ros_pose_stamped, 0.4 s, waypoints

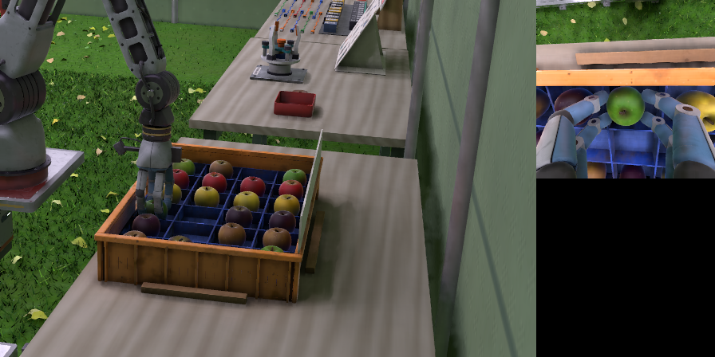R 658 -117 70, 1 -9 -100, 0 100 -9, 45, tips 18 -31 147, 18 30 147, -18 29 147, -18 -28 147. Base. Camera 1075 -1788 797, -10 93 -35, 99 13 6
pose: {position: {x: 0.6578, y: -0.1172, z: 0.0699}, orientation: {x: 0.001, y: 0.999, z: -0.043, w: 0.004}}
gripper: {position: 0.0452}
thumb: {thumb_x: 0.0183, thumb_y: -0.0311, thumb_z: 0.1465}
index: {index_x: 0.0184, index_y: 0.0301, index_z: 0.1465}
middle: {middle_x: -0.0184, middle_y: 0.0290, middle_z: 0.1470}
ring: {ring_x: -0.0184, ring_y: -0.0279, ring_z: 0.1466}
base: {forward: 0.0000, left: 0.0000, turn_left: 0.000}

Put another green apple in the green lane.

pose: {position: {x: 0.6577, y: -0.1173, z: 0.0775}, orientation: {x: 0.001, y: 0.999, z: -0.043, w: 0.004}}
gripper: {position: 0.0255}
thumb: {thumb_x: 0.0181, thumb_y: -0.0104, thumb_z: 0.1403}
index: {index_x: 0.0184, index_y: 0.0018, index_z: 0.1374}
middle: {middle_x: -0.0184, middle_y: 0.0007, middle_z: 0.1367}
ring: {ring_x: -0.0184, ring_y: -0.0014, ring_z: 0.1371}
